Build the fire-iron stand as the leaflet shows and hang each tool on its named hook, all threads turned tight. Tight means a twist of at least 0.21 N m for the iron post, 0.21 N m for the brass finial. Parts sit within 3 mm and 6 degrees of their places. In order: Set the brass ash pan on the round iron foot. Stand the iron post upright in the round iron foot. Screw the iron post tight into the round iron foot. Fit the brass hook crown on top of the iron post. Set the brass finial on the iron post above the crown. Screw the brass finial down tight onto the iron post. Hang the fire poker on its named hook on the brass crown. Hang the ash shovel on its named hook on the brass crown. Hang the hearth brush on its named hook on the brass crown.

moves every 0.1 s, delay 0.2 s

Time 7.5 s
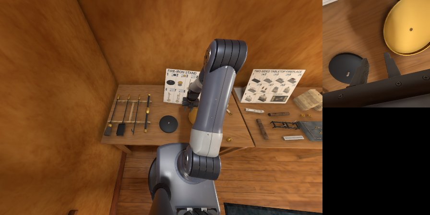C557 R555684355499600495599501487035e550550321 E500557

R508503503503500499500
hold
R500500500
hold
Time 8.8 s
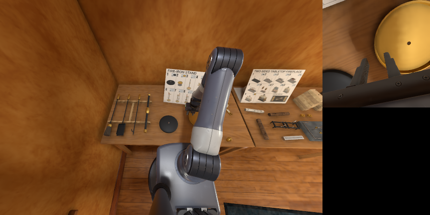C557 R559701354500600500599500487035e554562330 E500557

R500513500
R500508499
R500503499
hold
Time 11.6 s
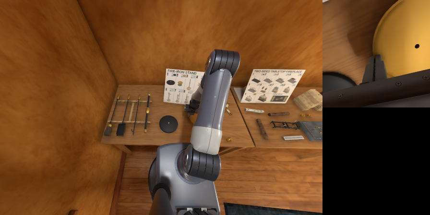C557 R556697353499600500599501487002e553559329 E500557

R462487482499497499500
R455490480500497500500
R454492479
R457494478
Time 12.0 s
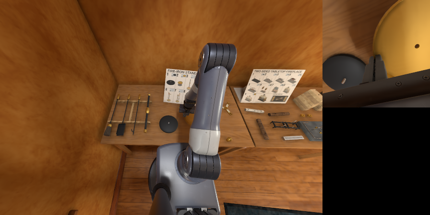C557 R539692346499600500600501491002e541552324 E500557

R464495480500502499500
R474497484500503499500
R485498489500502499500
R494498495
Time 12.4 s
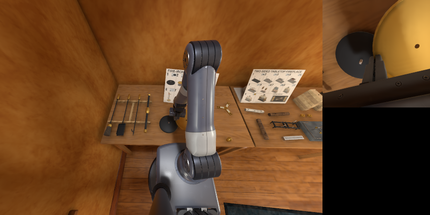C557 R525691338499600500599501488002e529550321 E500557

R499498498500501499500
hold
hold
R501499500500500498500
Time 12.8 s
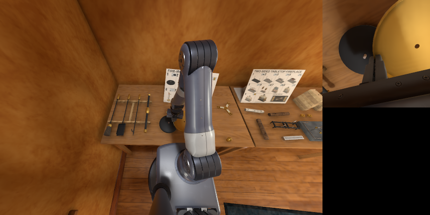C557 R523691337499600500599501487002e527549321 E500557

hold
R501498499
hold
hold
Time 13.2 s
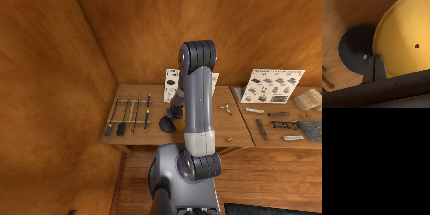C557 R523691337500600500599500487002e527550321 E500557

hold
hold
hold
R502498499
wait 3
R495499500
R487500500
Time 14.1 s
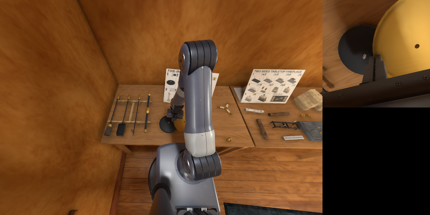C557 R524691337500600500599500487002e527549321 E500557

R476503501500499498500
R468504502
R463505503500500498500
R464505502
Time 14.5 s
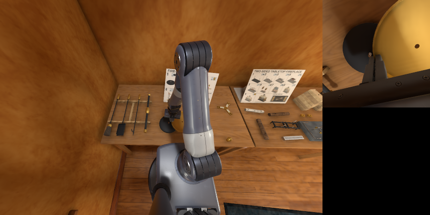C557 R513692338501600500599499487002e519551321 E500557

R465505502500500498500
R469504501
R478504501
R486504501
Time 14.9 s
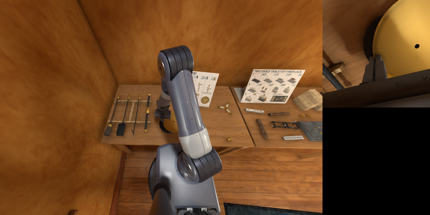C557 R498695339503600500599497487002e507555319 E500557

R494505500
R499506499
R501508499
R501508499
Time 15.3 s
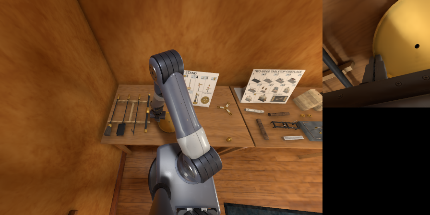C557 R494698339502600500599498487002e503558320 E500557

R501506500
R502503499
R502501499
hold
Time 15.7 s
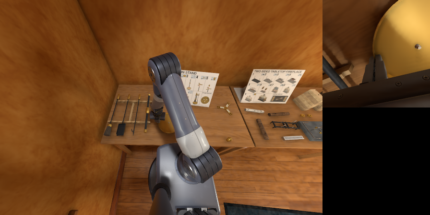C557 R494702339502600500599498487002e502561322 E500557

hold
R501500499500500500524
hold
hold
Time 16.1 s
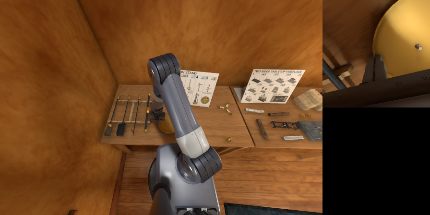C557 R494702339502600500599498487001e502561322 E500557

hold
hold
R501500500
hold
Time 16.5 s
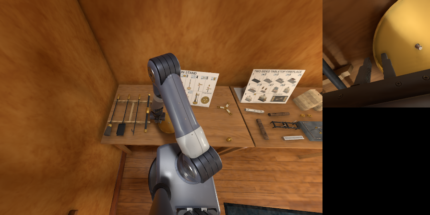C557 R494702339502600500599498487025e502561322 E500557

hold
R501495500
R501490500
R501481500
R499474501499500500529
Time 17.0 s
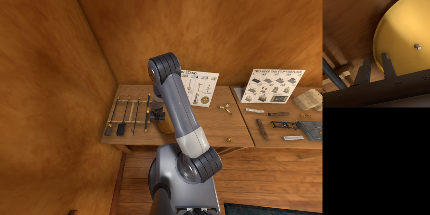C557 R494700340502600500599498487026e503560321 E500557

R495471507497500500500
R491473513494501499500
R486480519489502499500
R482488523484502499500
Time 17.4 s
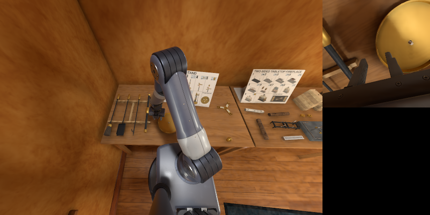C557 R491687344503600493599496486054e506552317 E500557

R480492523480500500500
R481495519478499501500
R483497516478499502500
R483498515478498503500
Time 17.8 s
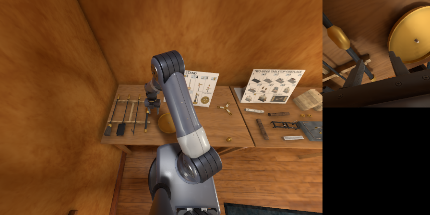C557 R483684352504594467599492488055e505563325 E500557

R483499514479497505500
R483500513481497506500
R484501512484497506500
R487501509489497505500
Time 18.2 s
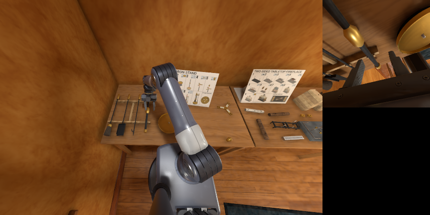C557 R474684360500578437600496495055e502584335 E500557

R491500506493498504500
R495500503495499502500
hold
hold
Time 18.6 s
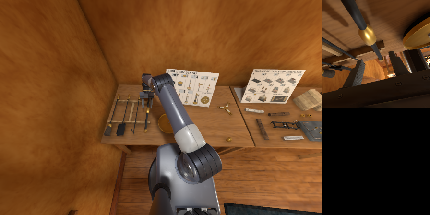C557 R470685362499570429600500498055e501597339 E500557

hold
hold
R500506500
R500513500501500501500
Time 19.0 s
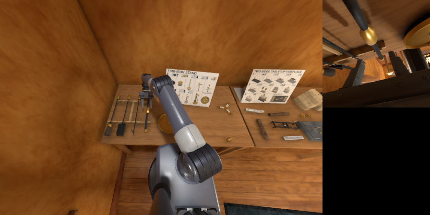C557 R470685362498570429600500498055e501598339 E500557

R499520499501499501500
R500525499
R500525499
R501521499
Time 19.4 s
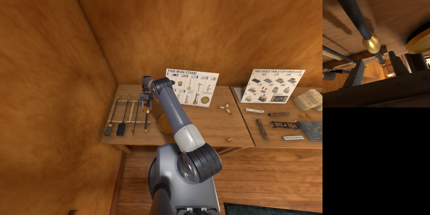C557 R470693362499571430600501499055e501605340 E500557

R501515499
R501509499
R500504499
hold
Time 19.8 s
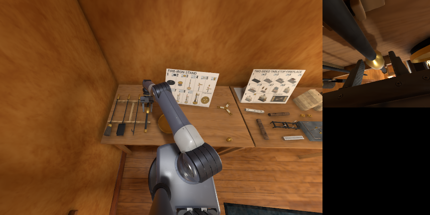C557 R470701362499571430600501498055e500612340 E500557

hold
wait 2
R501499499500500500460
R501499499500500500460
R501499499500500500460
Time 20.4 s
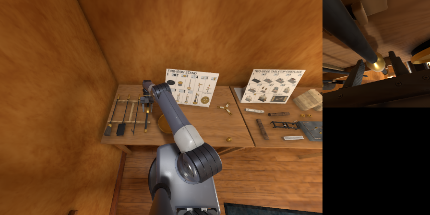C557 R470701362498571430600501498055e500612340 E500557

R501499500500500500460
R501499500500500500466
hold
hold
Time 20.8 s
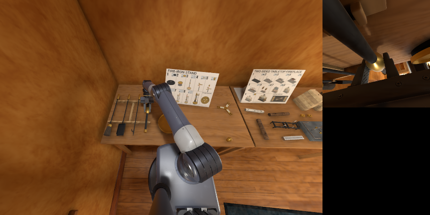C557 R470701362499571430600500498031e500612340 E500557

hold
R501495499
R501489499
R501479499501499501500
R503473499501498502500
R508468497501493507500
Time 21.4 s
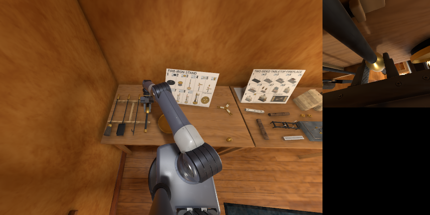C557 R470698362499571430600500499031e500607340 E500557

R514466494502488513500
R522466491504482521500
R530467488505478527500
R536465487506476531500
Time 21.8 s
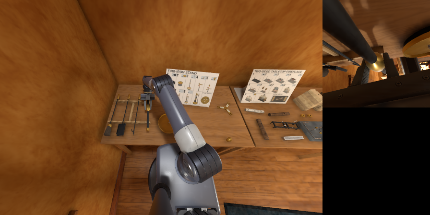C557 R474686360498574432598515513031e504589338 E500557

R538465487508477533500
R538465486510478533500
R538464486511479533500
R537466486513480533500
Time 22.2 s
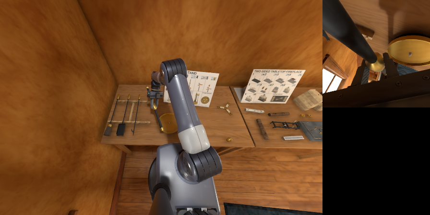C557 R491670354482578440564555553031e518565331 E500557

R535469485516481532500
R532472484518481531500
R530475485521482530500
R528479485524482529500
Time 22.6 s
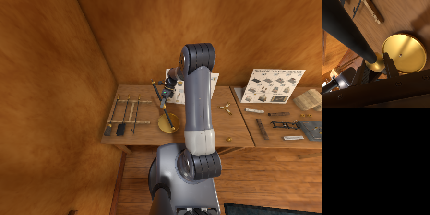C557 R505658349463578450521560577031e534548320 E500557

R524484485525482525500
R520489487525483521500
R515492488522485518500
R510495491516488512500
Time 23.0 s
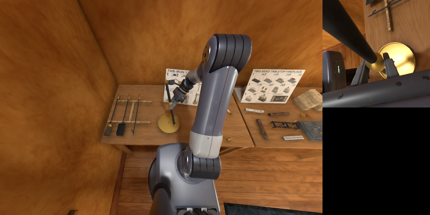C557 R516651342442574466478526594031e545540310 E500557

R506497495510492507500
R503498498505496503500
R501498498501499501500
hold
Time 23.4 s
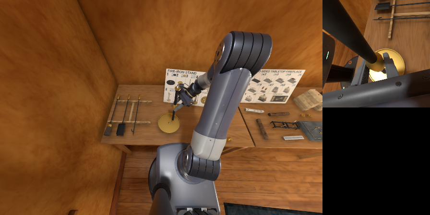C557 R520649340435571473462501592031e549539308 E500557

hold
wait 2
R501498500500500501500
hold
hold
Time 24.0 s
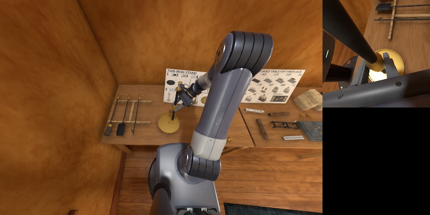C557 R520649339435571472462501592031e549539308 E500557

hold
hold
hold
R500498499
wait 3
R498498498
R495498496
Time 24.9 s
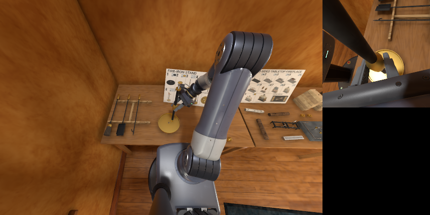C557 R519649339435570472462500592031e549539308 E500557

R490498495
R487499494
R488500494
R492500495
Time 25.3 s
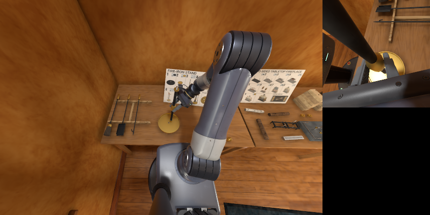C557 R515650338435571473462500592031e546538307 E500557

R495501497501500500500
R498502499
R500501499
R501500499
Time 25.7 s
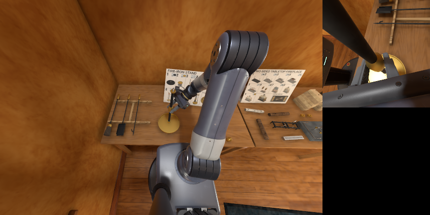C557 R512651337435571473461499592031e545538308 E500557

hold
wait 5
R501499500
hold
R501500499
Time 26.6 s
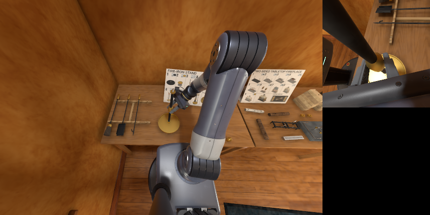C557 R512652337435571473461500592031e545539308 E500557

R501502499
R501503499
R501503499
R501503499
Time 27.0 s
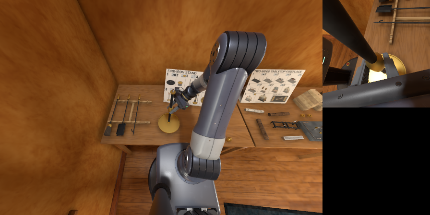C557 R513653337435571473462500592031e545539309 E500557

R501502499
hold
R501500500
hold
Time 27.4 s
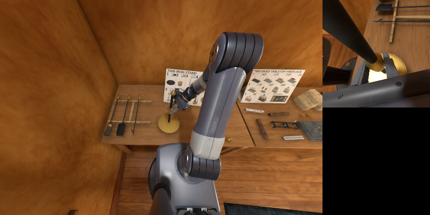C557 R513654337435571473461500592031e546540310 E500557

hold
R500501500500500500525
hold
hold
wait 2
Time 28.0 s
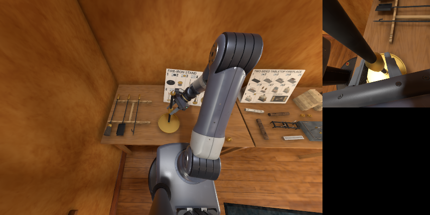C557 R513655337435571473461500592051e546540311 E500557

hold
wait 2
R504497500
R509494502
R517489506
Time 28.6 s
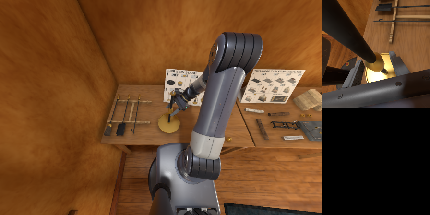C557 R513654337435571473461500592056e546540310 E500557

R523484509
R525478511502498499500
R525473512506494497500
R518468511512488494500
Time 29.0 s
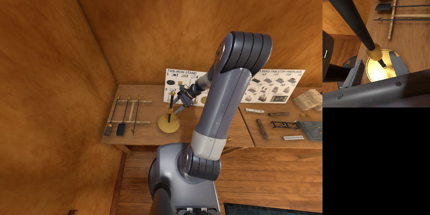C557 R522648341435572473460499592056e549538307 E500557

R511461512517482491500
R502457511521478488500
R496453511524475486500
R489451508524474485500
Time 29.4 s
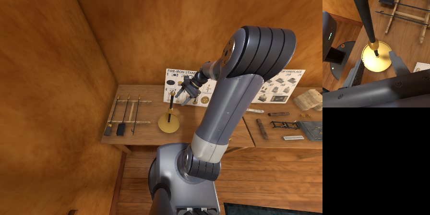C557 R527631346452585478438485577056e544530293 E500557

R485452505523473484500
R481455498520471484500
R479459490515470485500
R482469481510471486500
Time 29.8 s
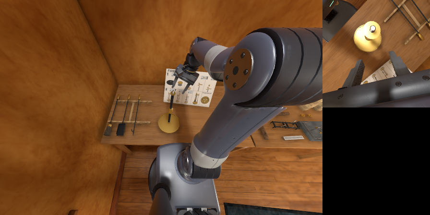C557 R521610348480598496409483537056e538524271 E500557

R487480477504475489500
R492489479500482493500
R497495485498488495500
R500499492498494498500
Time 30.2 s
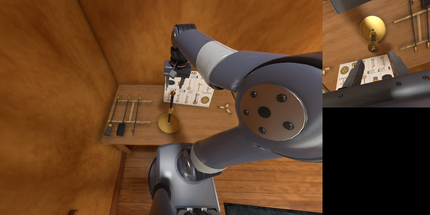C557 R515600339498600502400498500056e538523260 E500557

hold
hold
hold
hold
hold
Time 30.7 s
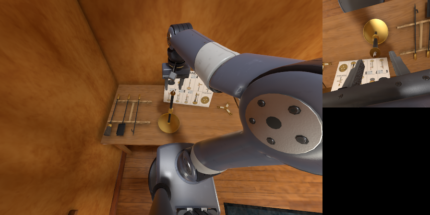C557 R514600337500600500400500495056e538523259 E500557

R501501500
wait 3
R501502500
R501507499
R502513499
